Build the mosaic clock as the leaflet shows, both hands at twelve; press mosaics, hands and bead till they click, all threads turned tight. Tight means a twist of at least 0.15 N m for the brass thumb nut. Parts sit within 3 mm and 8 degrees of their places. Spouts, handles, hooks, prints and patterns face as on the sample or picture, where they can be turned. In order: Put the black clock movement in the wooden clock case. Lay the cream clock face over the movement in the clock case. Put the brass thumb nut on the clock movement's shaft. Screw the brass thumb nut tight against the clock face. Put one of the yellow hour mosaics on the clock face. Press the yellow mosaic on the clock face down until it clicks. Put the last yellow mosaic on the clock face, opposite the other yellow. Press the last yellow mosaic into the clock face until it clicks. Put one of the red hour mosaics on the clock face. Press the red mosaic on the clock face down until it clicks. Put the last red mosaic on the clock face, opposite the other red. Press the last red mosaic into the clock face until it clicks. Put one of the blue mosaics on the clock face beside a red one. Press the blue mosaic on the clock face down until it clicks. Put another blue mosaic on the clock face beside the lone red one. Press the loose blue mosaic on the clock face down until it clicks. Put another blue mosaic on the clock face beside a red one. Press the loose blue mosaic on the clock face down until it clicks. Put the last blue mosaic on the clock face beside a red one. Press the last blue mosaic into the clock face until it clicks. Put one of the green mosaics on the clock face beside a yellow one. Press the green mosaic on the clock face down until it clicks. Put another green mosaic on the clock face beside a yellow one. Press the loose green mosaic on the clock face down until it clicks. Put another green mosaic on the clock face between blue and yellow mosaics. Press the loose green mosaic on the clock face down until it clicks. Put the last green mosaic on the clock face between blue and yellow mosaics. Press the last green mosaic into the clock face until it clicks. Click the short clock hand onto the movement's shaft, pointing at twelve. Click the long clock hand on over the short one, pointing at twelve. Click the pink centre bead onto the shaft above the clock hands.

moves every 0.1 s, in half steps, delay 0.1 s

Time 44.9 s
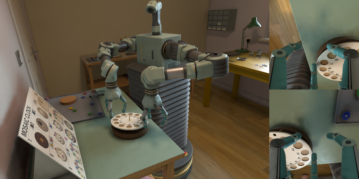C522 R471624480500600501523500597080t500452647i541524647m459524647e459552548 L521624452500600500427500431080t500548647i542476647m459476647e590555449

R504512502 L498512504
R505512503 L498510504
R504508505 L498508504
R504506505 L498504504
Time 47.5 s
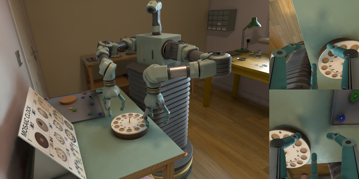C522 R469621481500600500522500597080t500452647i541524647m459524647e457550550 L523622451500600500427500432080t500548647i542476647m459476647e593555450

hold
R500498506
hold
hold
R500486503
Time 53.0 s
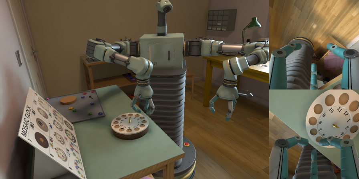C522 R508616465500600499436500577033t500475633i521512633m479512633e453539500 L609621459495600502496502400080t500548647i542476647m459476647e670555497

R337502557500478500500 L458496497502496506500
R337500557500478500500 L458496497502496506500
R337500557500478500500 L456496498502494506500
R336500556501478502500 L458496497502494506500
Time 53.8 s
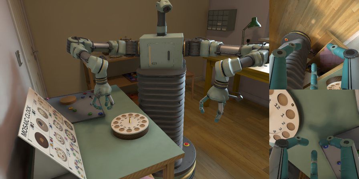C522 R455618482500600500419500558033t500475633i521512633m479512633e417539535 L595621457488599505501505400080t500548647i542476647m459476647e663557490

R339500556501478502500 L458496497504494507500
R339502556501478502500 L458496497502494509500
R339500556501478502500 L460496497502494509500
R339502556500480500500e476532585 L460498497502494509500
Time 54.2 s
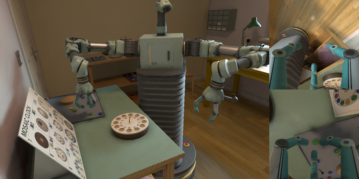C522 R429618491500600500412500548033t500475633i521512633m479512633e408542554 L588621457484598507504507400080t500548647i542476647m459476647e660558487

R339500556500480500500e481538575 L460498497504494507500
R339500556500482503500 L458498497504494507500
R339500556500482503500 L458498497504494507500
R340502557500484503500 L460498497504494507500
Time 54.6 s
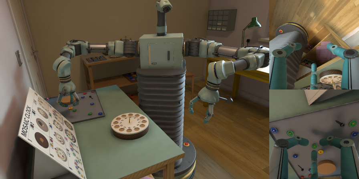C522 R403619499500600500408501539033t500475633i521512633m479512633e404548568 L581621456480598508507510401080t500548647i542476647m459476647e656559484

R340502554501484502500 L460496497502494509500e473504481
R343504555501486502500 L460496497502494509500
R348514554501488502500 L460496497502494509500
R361528550 L460498497504494507500
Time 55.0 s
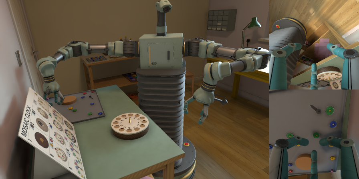C522 R376620508501600500405500531033t500475633i521512633m479512633e403550573 L574620455475596509510512401080t500548647i542476647m459476647e652560481

R394546540500494503500 L460498497504494507500
R432556525 L460498497504494507500
R467548513500496503500 L462498496504494507500
R487532506 L462496496504494507500
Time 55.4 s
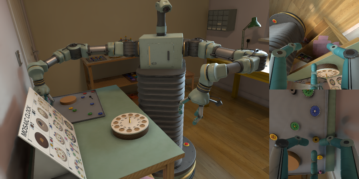C522 R359628514500600500404500528033t500475633i521512633m479512633e404553567 L567620455471595510513514402080t500548647i542476647m459476647e649562479

R497514503 L460496497502494506500
L460496497502494506500
L459498499501496507500
L460498497501496507500
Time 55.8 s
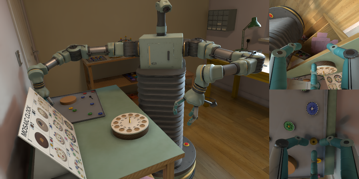C522 R358631514500600500404500527033t500475633i521512633m479512633e404555566 L560620454468594511516517403080t500548647i542476647m459476647e644563476

R504496502 L460498497502496506500
L460496497502496506500
L460496497502496506500
L460496497
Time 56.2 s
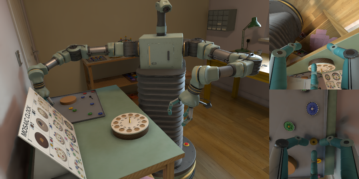C522 R358631514500600500404500527033t500475633i521512633m479512633e404555566 L553620453464593511517518403080t500548647i542476647m459476647e640565474

L459496496501496504500
L459498496
L459498496501498504500
L460498497
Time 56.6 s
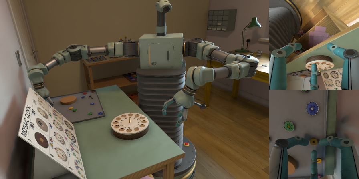C522 R358631514500600500404500527033t500475633i521512633m479512633e404555566 L546620452462592511519520404080t500548647i542476647m459476647e635566472

L460496497501498502500
L459496499
L460496497
L459496499
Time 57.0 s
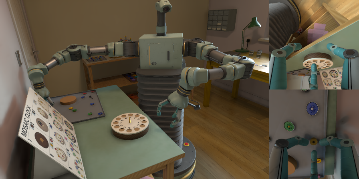C522 R358631514500600500404500527033t500475633i521512633m479512633e404555566 L539620451461592512519520404080t500548647i542476647m459476647e629567470

L460496497
L460496497
L460498497
L460498497
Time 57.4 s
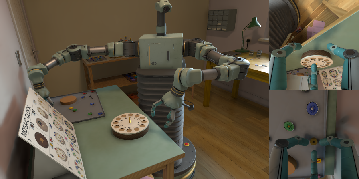C522 R358631514500600500404500527033t500475633i521512633m479512633e404555566 L532620451462592512519520404080t500548647i542476647m459476647e623567468

L460504497
L465508499
L476508500
hold
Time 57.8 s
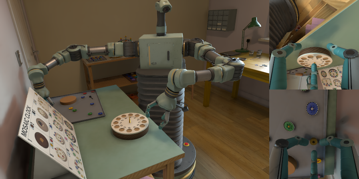C522 R358631514500600500404500527033t500475633i521512633m479512633e404555566 L526621450462592512519520404080t500548647i542476647m459476647e616567467

hold
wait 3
R504496502 L504498502
R508496501 L506498500
hold
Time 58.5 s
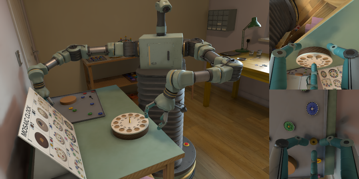C522 R358631514500600500404500527033t500475633i521512633m479512633e404555566 L525621450462592512519520404080t500548647i542476647m459476647e614568466

hold
hold
hold
L498510501
L496522501
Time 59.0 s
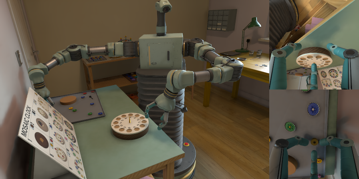C522 R359631514500600500404500527033t500475633i521512633m479512633e404555566 L525621450461592512519520404080t500548647i542476647m459476647e615568467

L496530501
L498528501
L501522502
L503514503
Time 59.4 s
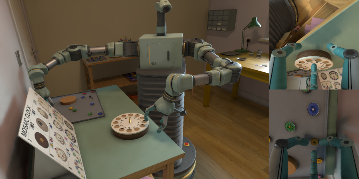C522 R359631514500600500404500527033t500475633i521512633m479512633e404555566 L524626450462592512519520404080t500548647i542476647m459476647e614570467

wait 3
L501498502
hold
hold
R503500503
R501506504
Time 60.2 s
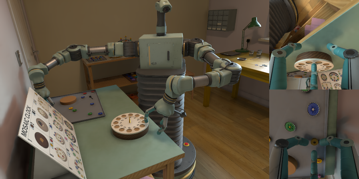C522 R359631514500600500404500527033t500475633i521512633m479512633e404555566 L524627450462592512519520404080t500548647i542476647m459476647e614571467

R500516506
R500524506
R501522504
R503516503
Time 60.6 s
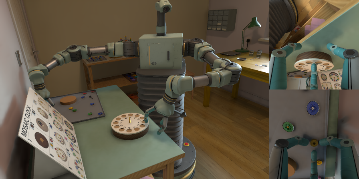C522 R358634514500600500404500527033t500475633i521512633m479512633e404556566 L524627450461592512519520404080t500548647i542476647m459476647e614571467

hold
hold
R503500503
Rt500503500i497498500m503498500
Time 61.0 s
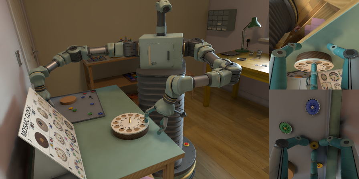C522 R358636514499600500404499527033t500475633i521512632m479512633e404557565 L524627450461592512519520404080t500548647i542476647m459476647e614571467

Rt500510500i496498500m504497500
Rt500504500m504497500
Rt500503500i496498501m504497500
Rt500503500m504498500
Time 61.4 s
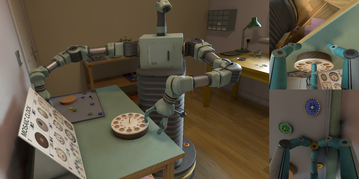C522 R358636514499600500404499527023t500482633i518510632m482510633e404557565 L524627450461592512519520404080t500548647i542476647m459476647e614571467

Rt500503500i496498501m504498500
Rt500502498i495498497m505497497
Rt500508493i485492489m515492489
Rt500514488i479488481m521488480
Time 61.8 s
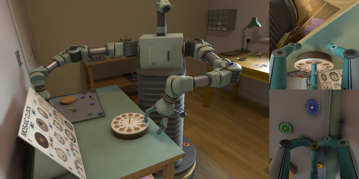C522 R358636514499600500404499527020t500483633i516509633m484509633e404557565 L524627450461592512519520404080t500548647i542476647m459476647e614571467

Rt500513491i481490485m519490484
Rt500512492i482491486m518490486
Rm517490486
Rt500511492i483491487
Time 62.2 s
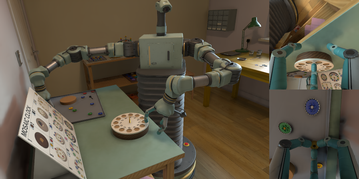C522 R358636514499600500404499527018t500484632i515508632m486508632e404557565 L524627450461592512519520404080t500548647i542476647m459476647e614571467

Rt500510493i483492488m516491488
Ri484492488m515491488
R504496505
R504490505
R504474505
R504450502
R516424497
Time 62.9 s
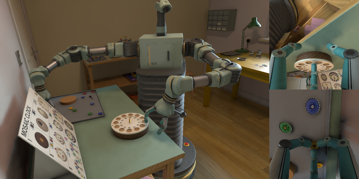C522 R358635514500600500404499527018t500484632i515508632m486508632e404556566 L524628450462592512519520404080t500548647i542476647m459476647e614572467

R538400488500496500500
R570400474500494500500
R605416459500490500500
R631444449500488500500
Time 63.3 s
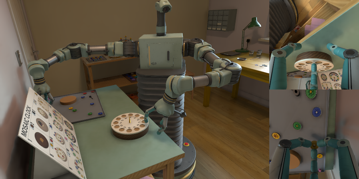C522 R363622513500600500403500525018t500484632i515508632m486508632e403552570 L524627450461592512519520404080t500548647i542476647m459476647e614571467

R647468443500484500500
R653486441500482500500
R654492439500478500500
R656496441500476497500
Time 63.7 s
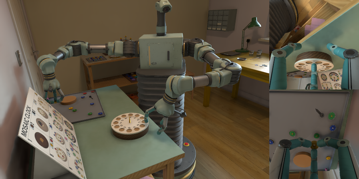C522 R384615503499600500402499518018t500484632i515508632m486508632e403549572 L524627450461592512519520404080t500548647i542476647m459476647e614572467

R657496440500474497500
R656496441500472497500
R656496438499470498500
R654496439499470498500e526478405
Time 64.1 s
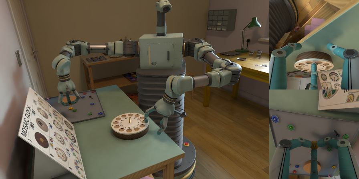C522 R409615493500600500400500504018t500484632i515508632m486508632e405547563 L524627450462592512519520404080t500548647i542476647m459476647e614571467

R654498439500470500500
R654498439500472500500
R654498439500472500500
R654496439499472498500
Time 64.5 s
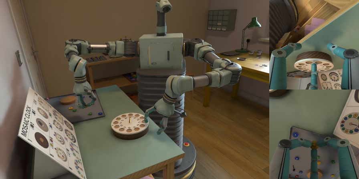C522 R434615483499600500401499487018t500484632i515508632m486508632e409544548 L524627450462592512519520404080t500548647i542476647m459476647e614571467

R656496441499474498500
R656496441499474498500t500509494i484493489m514491489
R656496438499476498500
R653498441500480500500
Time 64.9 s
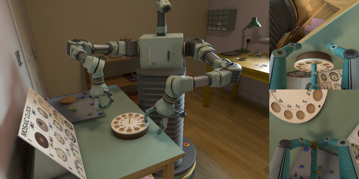C522 R459615473499600500404499472018t500484632i515508632m486508632e419542530 L524628450462592512519520404080t500548647i542476647m459476647e614571467

R647500443500482500500
R629504451500486500500
R608506459499488498500
R577510473
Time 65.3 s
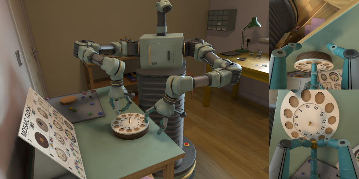C522 R483616463499600500408499462018t500484632i515508632m486508632e434542512 L524628450461592512519520404080t500548647i542476647m459476647e614571467

R545512485
R519510494
hold
hold
